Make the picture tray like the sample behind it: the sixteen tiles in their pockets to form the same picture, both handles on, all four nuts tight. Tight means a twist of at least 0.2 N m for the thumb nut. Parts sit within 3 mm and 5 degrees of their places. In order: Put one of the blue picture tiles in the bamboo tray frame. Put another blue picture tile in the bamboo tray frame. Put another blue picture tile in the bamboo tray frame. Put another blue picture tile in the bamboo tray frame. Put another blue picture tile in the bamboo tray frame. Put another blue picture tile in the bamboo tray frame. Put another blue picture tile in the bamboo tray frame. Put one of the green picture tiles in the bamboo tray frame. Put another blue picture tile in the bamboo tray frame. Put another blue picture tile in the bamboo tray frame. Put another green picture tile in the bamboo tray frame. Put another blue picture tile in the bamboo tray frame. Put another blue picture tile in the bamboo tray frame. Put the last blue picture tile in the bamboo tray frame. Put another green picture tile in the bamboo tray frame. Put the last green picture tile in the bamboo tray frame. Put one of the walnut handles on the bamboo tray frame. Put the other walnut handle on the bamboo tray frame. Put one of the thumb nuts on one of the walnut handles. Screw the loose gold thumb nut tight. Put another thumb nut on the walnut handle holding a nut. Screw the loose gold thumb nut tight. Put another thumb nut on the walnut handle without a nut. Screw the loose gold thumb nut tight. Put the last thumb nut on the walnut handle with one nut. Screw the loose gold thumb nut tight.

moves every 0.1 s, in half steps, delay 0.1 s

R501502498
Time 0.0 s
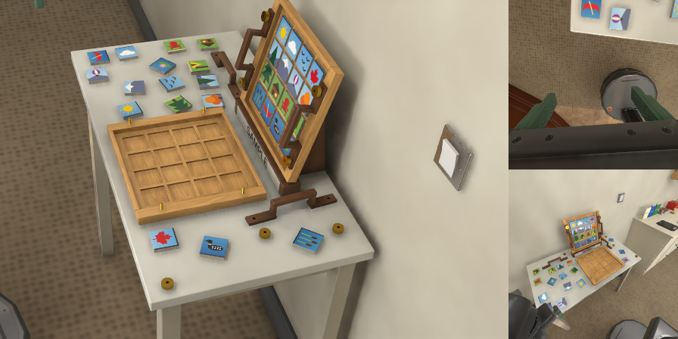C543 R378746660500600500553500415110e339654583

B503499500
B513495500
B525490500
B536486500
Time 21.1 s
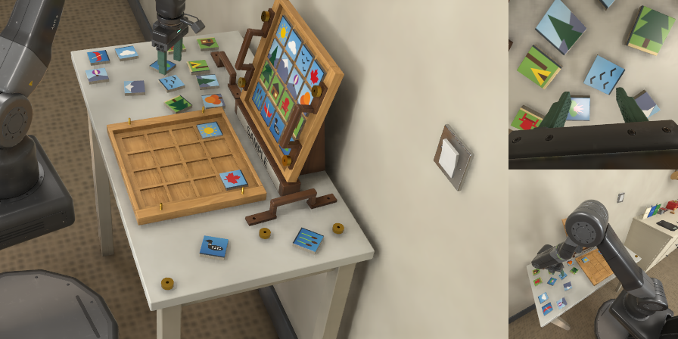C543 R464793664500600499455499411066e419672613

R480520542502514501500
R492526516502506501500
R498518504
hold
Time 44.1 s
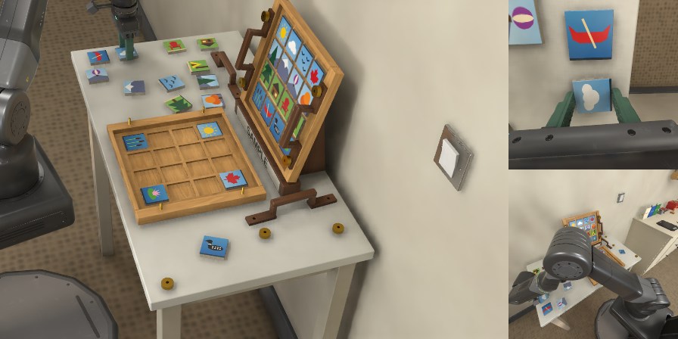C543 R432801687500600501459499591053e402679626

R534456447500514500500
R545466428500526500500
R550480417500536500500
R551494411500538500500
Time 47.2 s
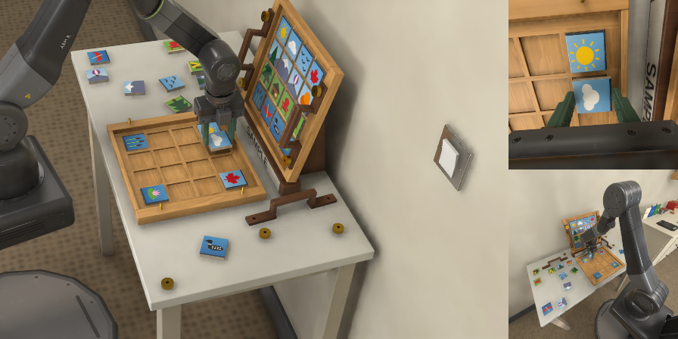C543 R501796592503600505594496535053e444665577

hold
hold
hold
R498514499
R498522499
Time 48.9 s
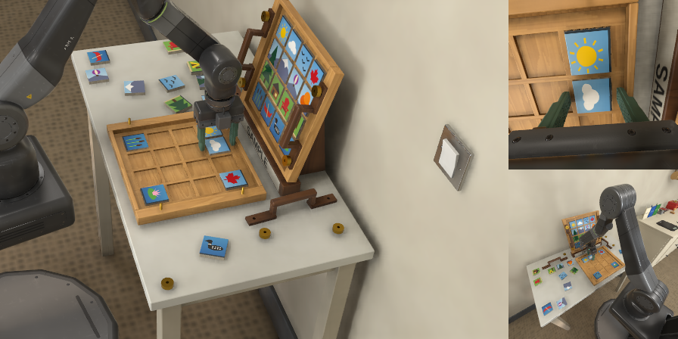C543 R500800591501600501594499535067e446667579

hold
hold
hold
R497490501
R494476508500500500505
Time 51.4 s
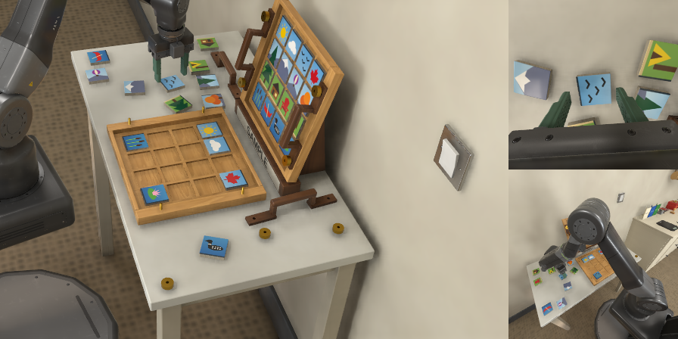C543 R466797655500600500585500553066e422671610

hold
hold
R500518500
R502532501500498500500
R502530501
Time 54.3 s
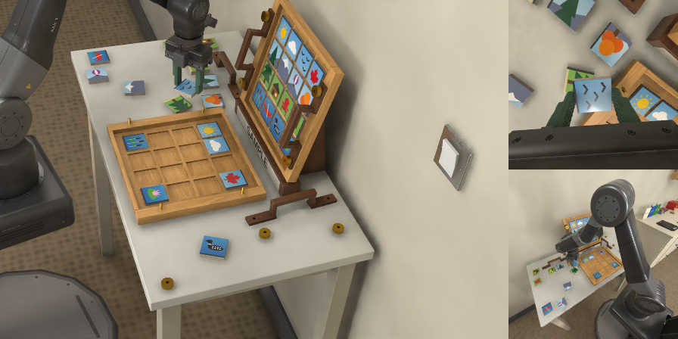C543 R481786627501600499583498444053e426661593

R533504429501574498500
R533502429499576497500
R536502429500576496500
R536504429502574496500
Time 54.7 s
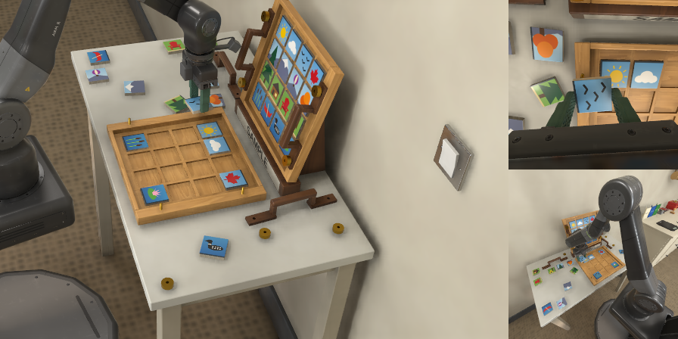C543 R489786612502600499538498408053e430660586

R533504429501574498500
R533504429501576498500
R533504429502576496500
R533506429502574496500
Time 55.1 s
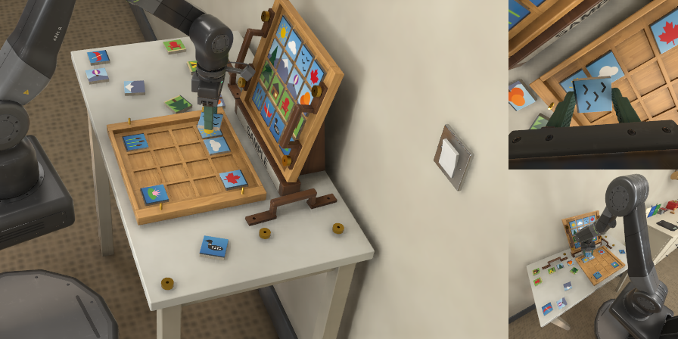C543 R497786596503600499481499402053e435660579

R533510429502574496500
R532518433502576496500
R528526440502574496500
R520532458502570496500
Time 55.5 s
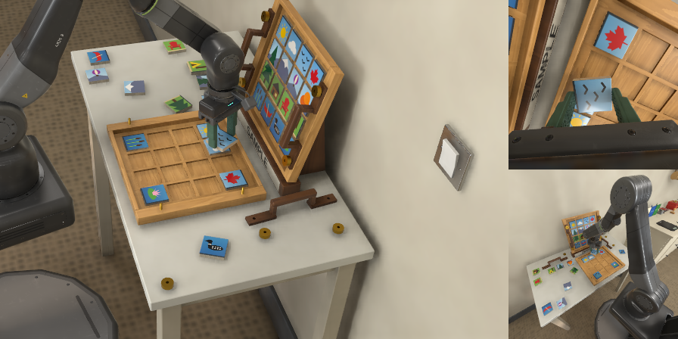C543 R504788581504600498430502429053e440661572

R512536475502564496500
R503534488501546498500
R499526497503524499500
R498514499500510500500
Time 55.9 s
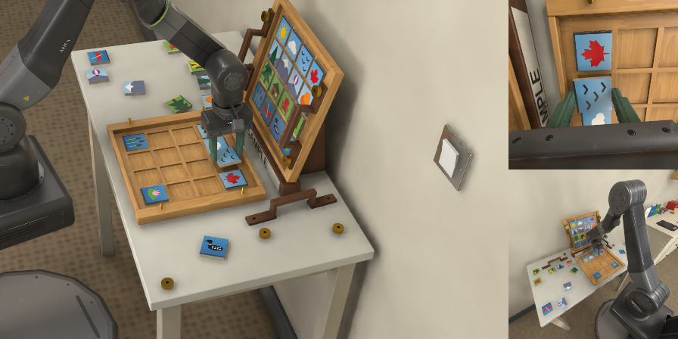C543 R506795576505600498407504463053e446664571

R500504500
hold
hold
hold
R498514499
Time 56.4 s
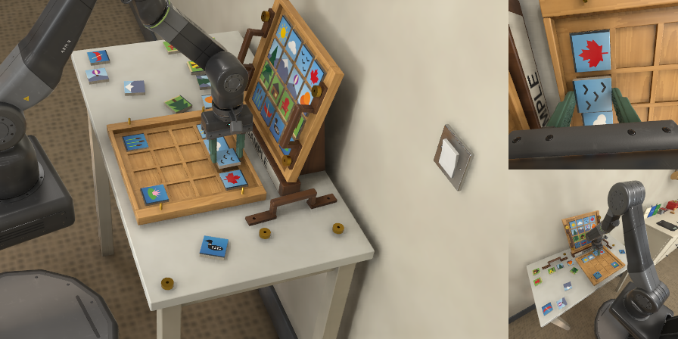C543 R507796576505600497406503465053e447665571

R498522499501500498500
R498518499
R496510500
R495506502
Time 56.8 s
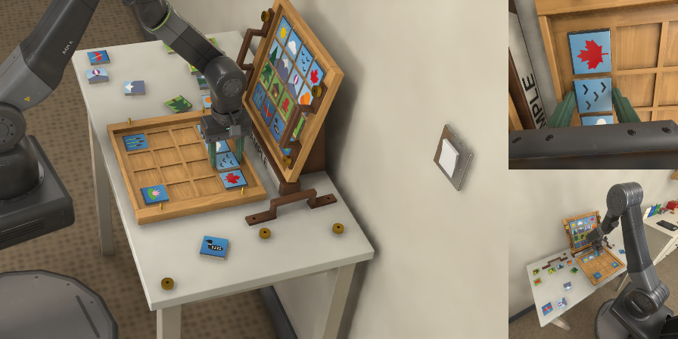C543 R506799576505600498406504465053e448666572

R494504504502500501500
R495506502503500504500
R497506501502500505500
R498508499502500505500
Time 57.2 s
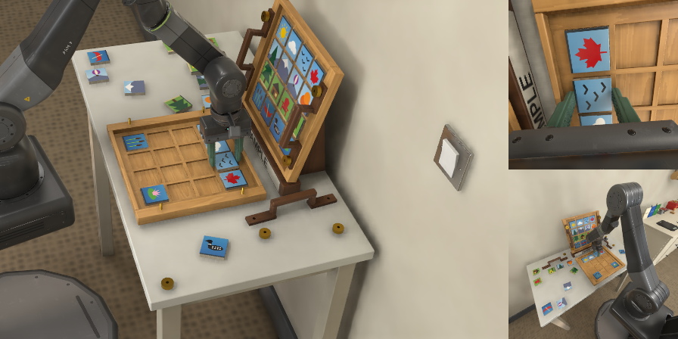C543 R506799576504600499406503465053e448666572

R500508500502500505515
R500506500503500504508
hold
R498502499500500500500
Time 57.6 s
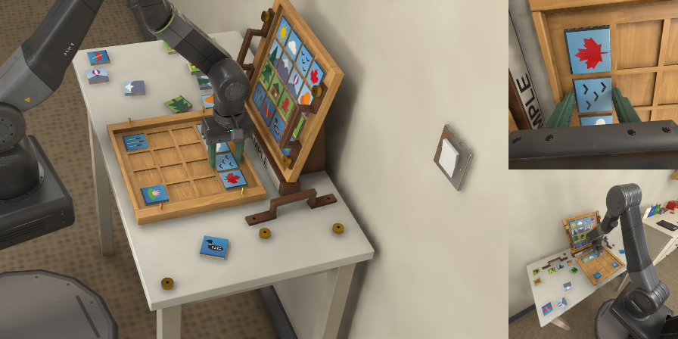C543 R506800576501600500406501465065e450668572

hold
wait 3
R499490502
R497474512500500500505
R487470541
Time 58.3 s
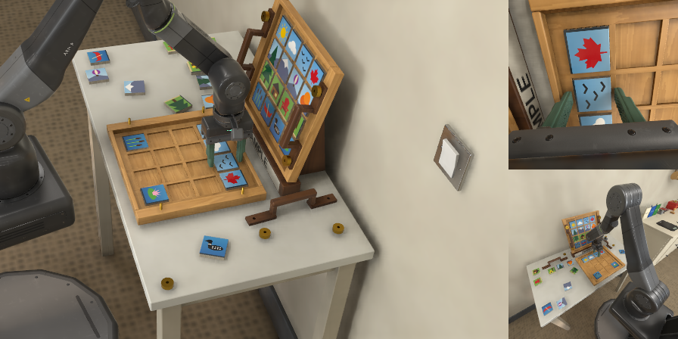C543 R506798576501600500406501465061e449667571

R478478569500502500500
R468486587500504500500
R459494591500506500500
R455500591500506500500
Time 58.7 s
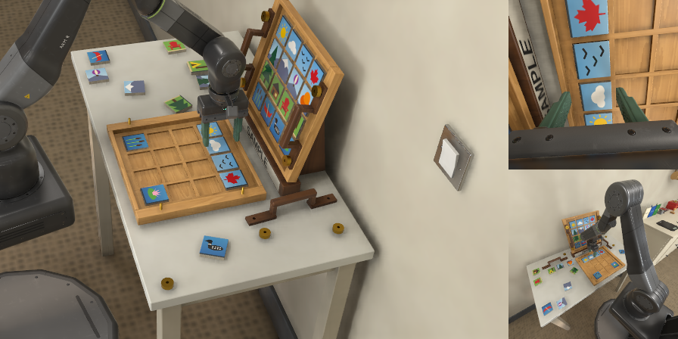C543 R502793590501600500406501467066e442664577

R453504590502506501500
R451504590502506501500
R451504590502506501500
R455504591502504501500
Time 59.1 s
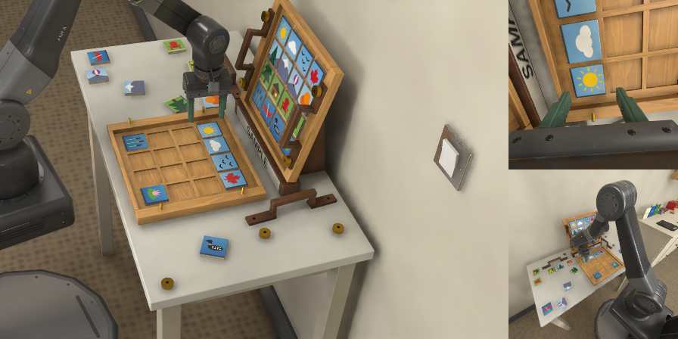C543 R491792610501600500404501471066e435664587

R463504593502504501500
R490504591500506500500
R521504583499506502500
R550508553501506503500
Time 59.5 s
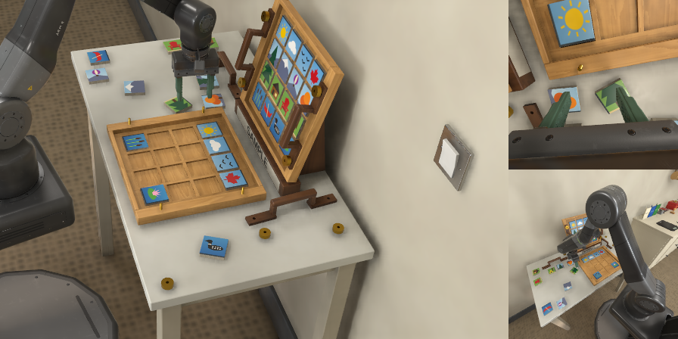C543 R484792631501600500403501475066e431666597

R563512521502506501500
R545520503
R518524500
R504518500
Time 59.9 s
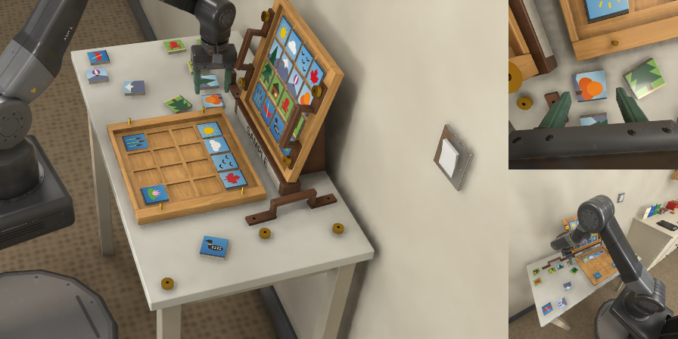C543 R495794638499600500402499479066e438674602

hold
hold
hold
R499518497500494500500
R499532497500488500500
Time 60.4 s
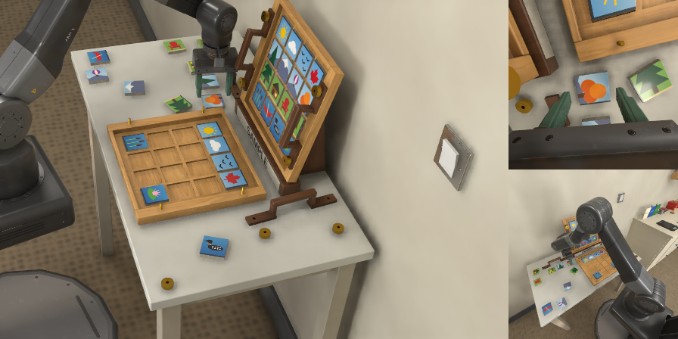C543 R496796638500600500402500479066e439675602

R500530500
R500516500
R498508499501498498500
hold
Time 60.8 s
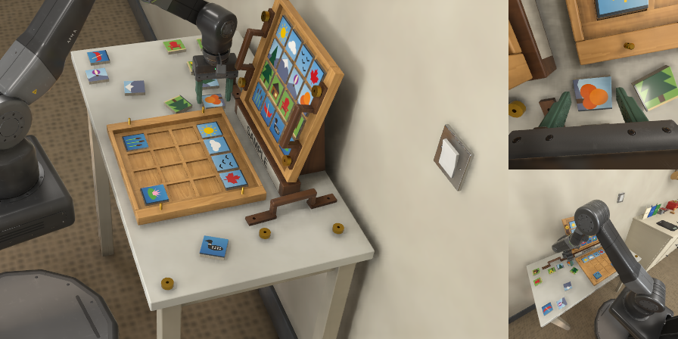C543 R496801638500600500403500474066e440678604

hold
R500504500500500500477
hold
hold
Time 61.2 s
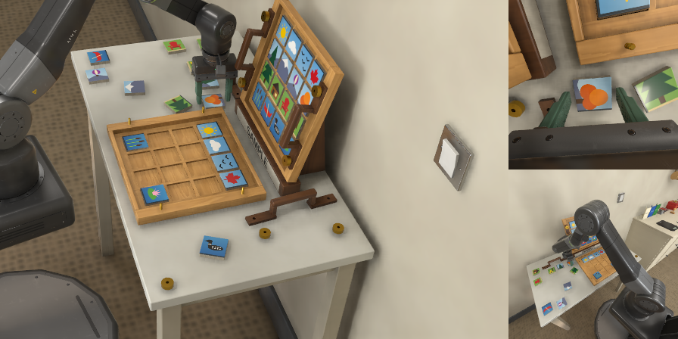C543 R496802638500600500404500473066e440678604

R499502497
hold
hold
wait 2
R498492499
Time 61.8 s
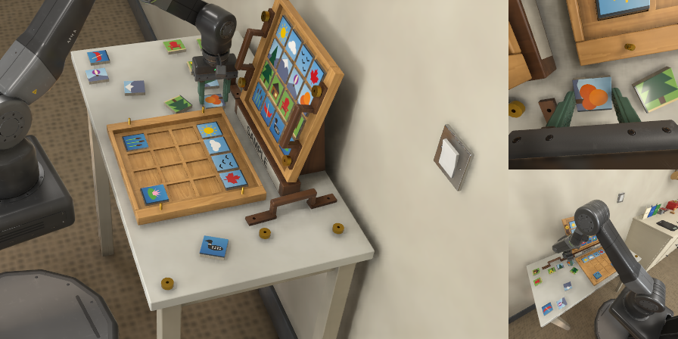C543 R496801638500600500404500473053e440678604

R496476498500498500500
R486458498500488500500
R470448497500472500500
R451450488500450500500
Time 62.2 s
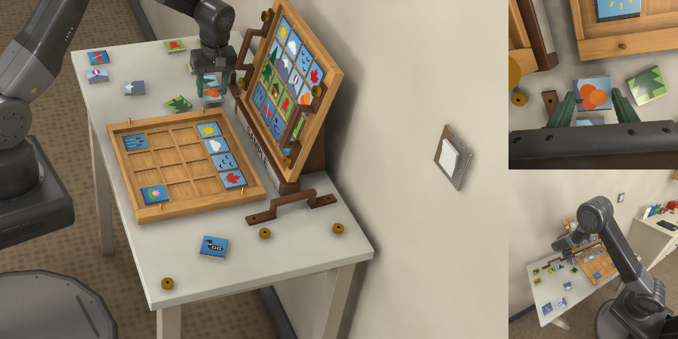C543 R494794638500600500406500466053e438674602

R440458472498432499500
R449472449498424499500
R468488427497422501500
R489498415497420501500
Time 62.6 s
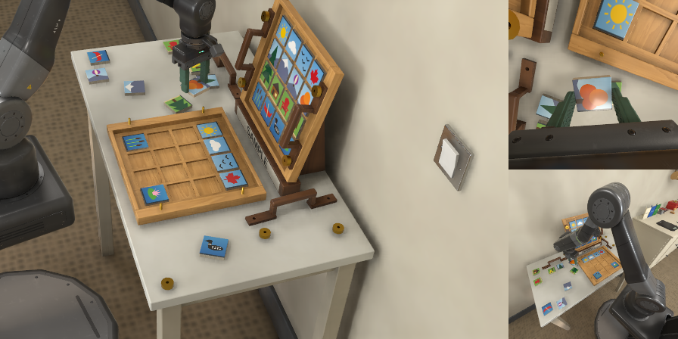C543 R483786630501600500436501424053e428663595

R503502413498420499500
R515502412498420499500
R521502413497420501500
R523504414496420500500
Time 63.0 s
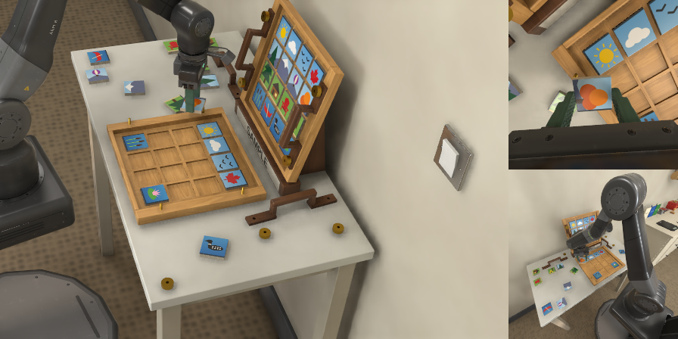C543 R484785611502600500492500400053e428659585

R525504414496420498500
R525504414496420498500
R525502414496420500500
R522502415496420500500
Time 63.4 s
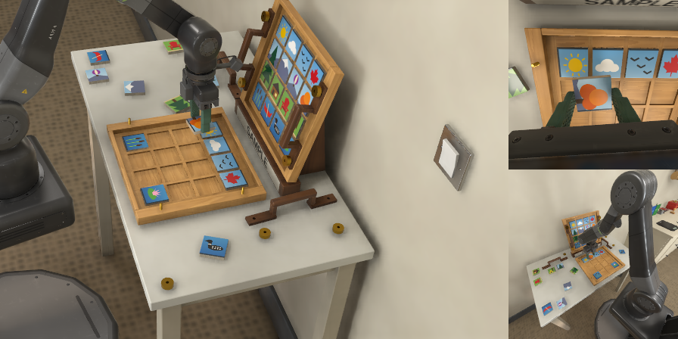C543 R490786591503600499551497414053e431657576

R522504415496420500500
R521504415496420500500
R519506414496420500500
R513514416496420500500
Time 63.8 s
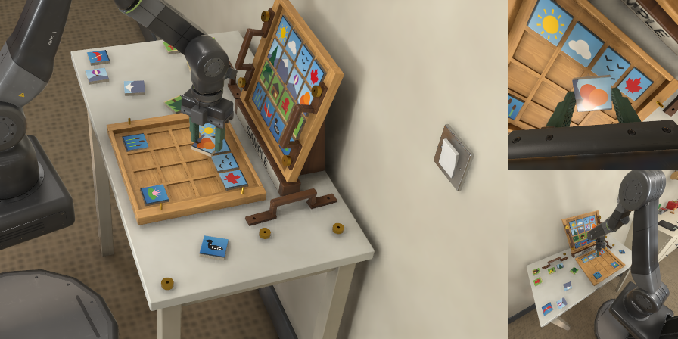C543 R495785572503600498591496459053e434656568

R509524420496422500500
R507534439496424500500
R504540460496432500500
R500536480496452498500
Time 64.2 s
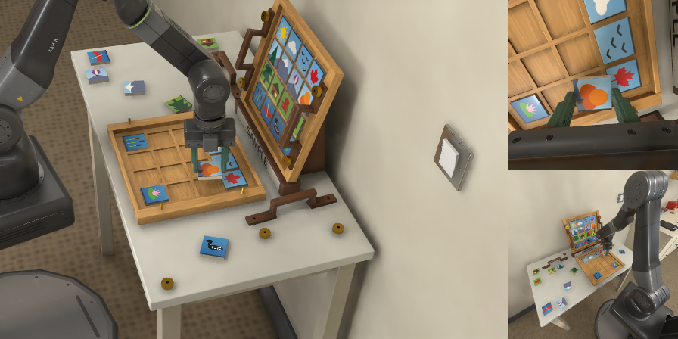C543 R497791557504600498598496517053e440658561

R499528493498474499500
R498516499500488500500
hold
hold
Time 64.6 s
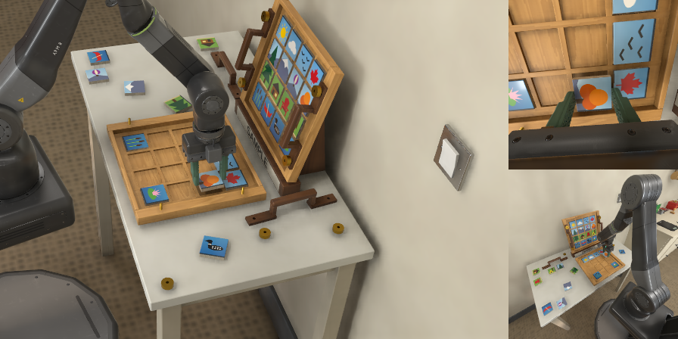C543 R497795555505600497594496535053e444660561

hold
R498514499
R498522499
R498518499
R496508500
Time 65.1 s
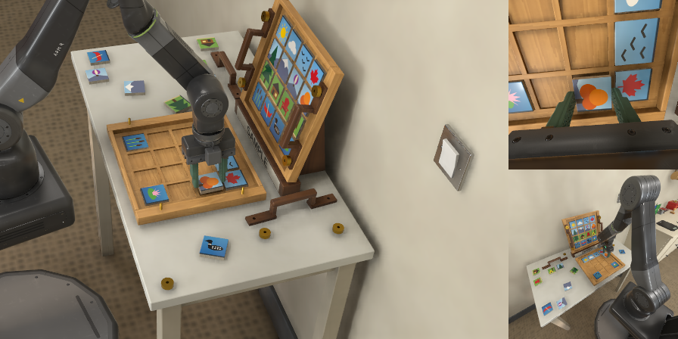C543 R497798555505600498594496535053e445661561

R494506504
R494504504
R495504502501500503500
R498504499502500505500
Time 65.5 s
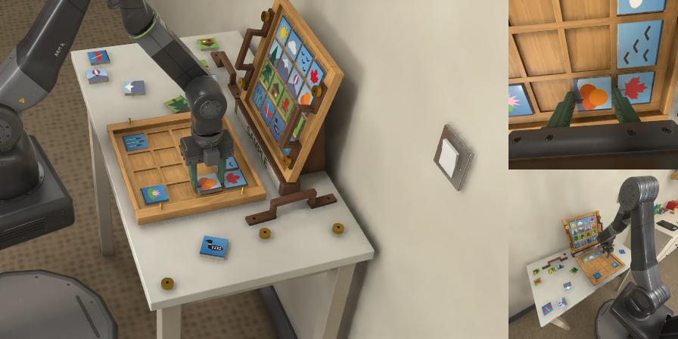C543 R497798556505600497594496535053e445662561

R498506499504500506500
R501506498502502505514
R500504500501500503508
hold
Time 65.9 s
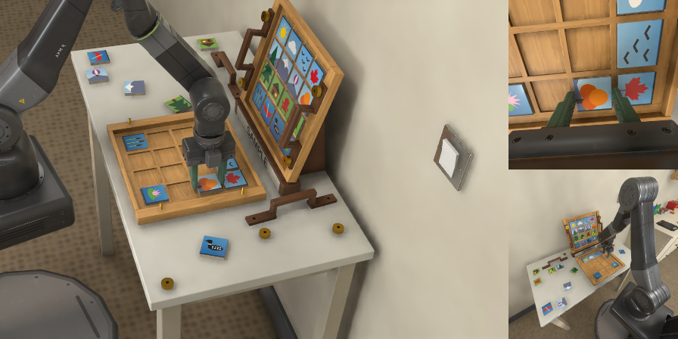C543 R497799556501600499594499534053e447662561

R498502499500500500500
hold
hold
R500504500
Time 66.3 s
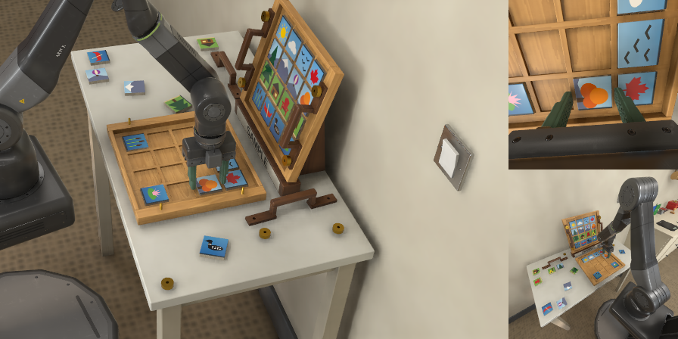C543 R497799555501600499594499535061e447662561

hold
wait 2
R499486502
R498470508500502500500
R495460535500510500500
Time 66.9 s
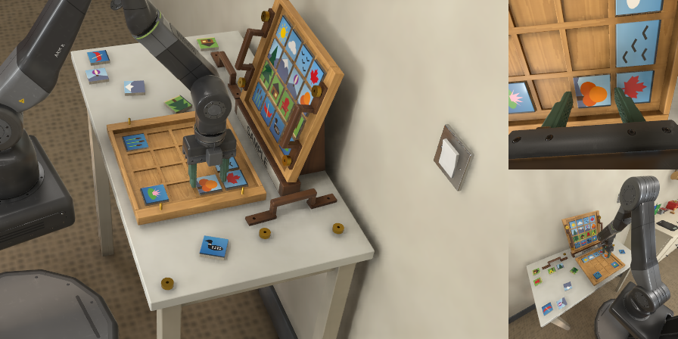C543 R497796556501600499594499535061e446662561

R491460566500518500500
R489470590500532500500
R488486600500544500500
R489498603502550501500
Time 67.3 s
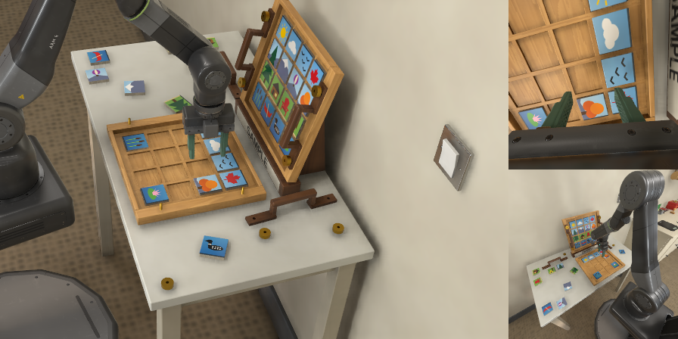C543 R495788572501600499599499516061e438657566

R489502603502552501500
R488504605502552501500
R486504604502552501500
R486504604502552501500
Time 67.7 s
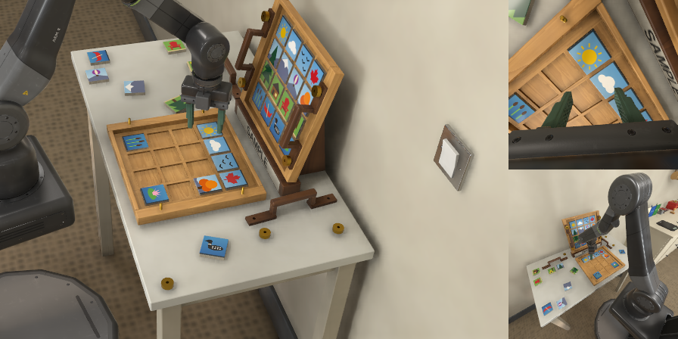C543 R492788595500600499597499476061e435659576

R488504605500552500500
R489504603500552500500
R489504603503552499500
R488504605503552499500
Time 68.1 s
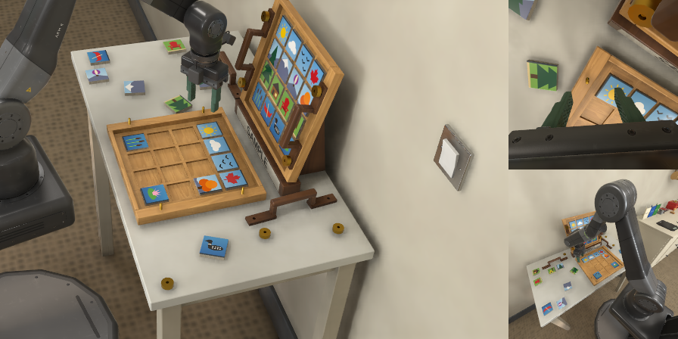C543 R490788618500600499580499440061e433662588

R488504605502552501500
R489504603502552501500
R489504603502550501500
R487502602502544501500
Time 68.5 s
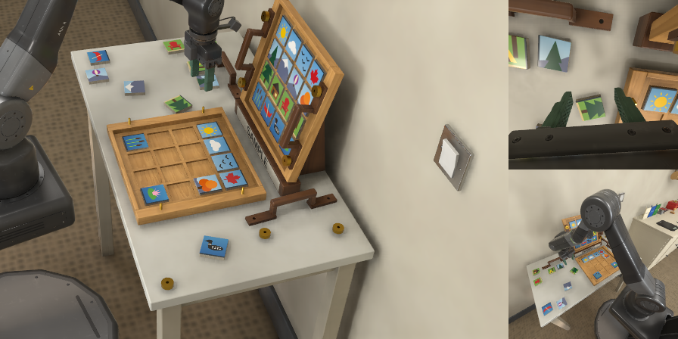C543 R487788642500600499550499414061e431668599

R487504602501536498500
R489508603501522498500
R488514600502510501500
R489526588
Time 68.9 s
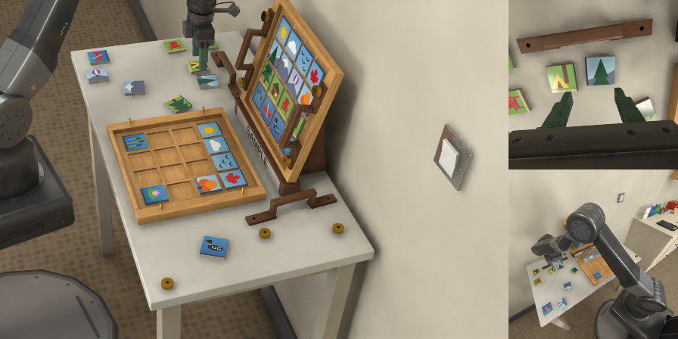C543 R484788665500600499529499404061e430676611

R492536569
R495538538
R498532513
R500520500
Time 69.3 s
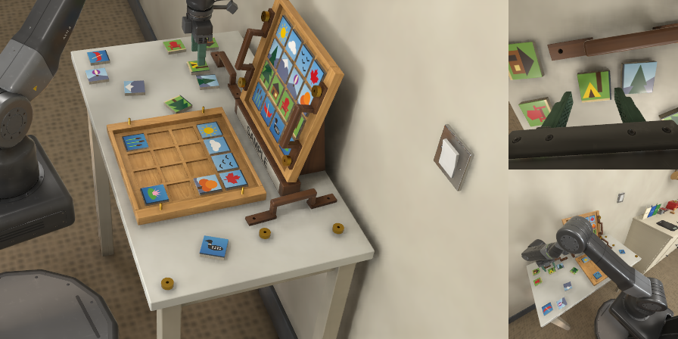C543 R483795678500600499529500404061e430686621

R499508497
hold
hold
hold
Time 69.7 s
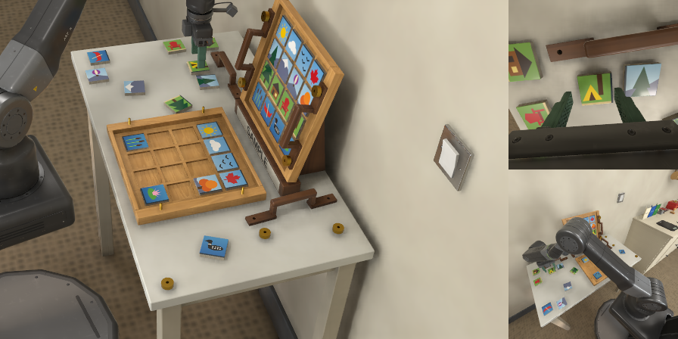C543 R483797678500600500529500404061e430688622

hold
hold
R499502497
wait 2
R501510494500498500500
R502520492500496500500
R501522494
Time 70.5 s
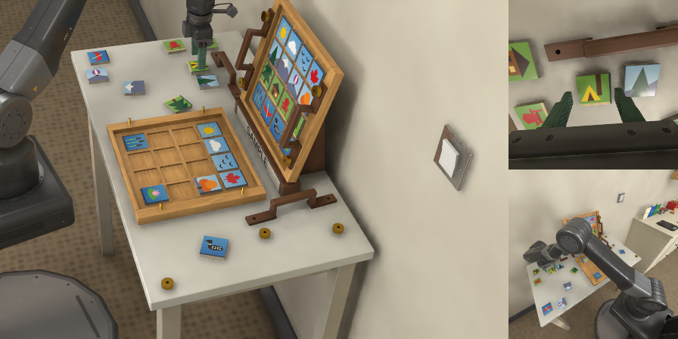C543 R483798677500600500530500405061e430688621

R499520497
R499516497
R499512497
hold
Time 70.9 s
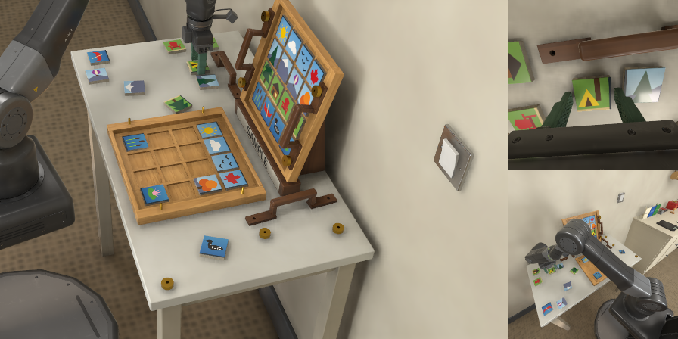C543 R483801677499600500531500405061e431689622

R500504500
R500504500500500500482
hold
hold
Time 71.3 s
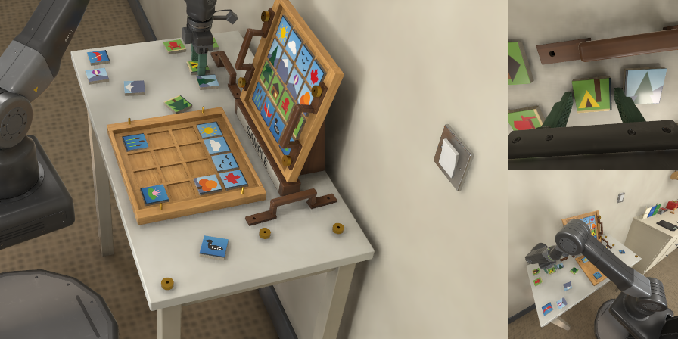C543 R483802677499600500531500405061e431690623

R499502497
hold
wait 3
R499486497
R496468489
